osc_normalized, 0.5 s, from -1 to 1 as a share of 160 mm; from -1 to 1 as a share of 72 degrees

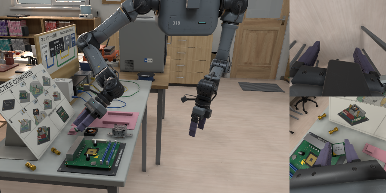R 467 -537 867, 33 -70 -63, -90 -43 0, 37. L 389 -17 779, 1 -12 -99, 77 -63 9, 94. Base. Camera 1406 -369 1360, -92 10 -37, 10 99 1

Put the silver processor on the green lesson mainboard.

[0.320, 0.181, -0.050, -0.003, -0.002, -0.278, 0.26, 0.000, 0.000, 0.000, 0.000, 0.000, 0.000, -1.00, 0.000, 0.000, 0.000]
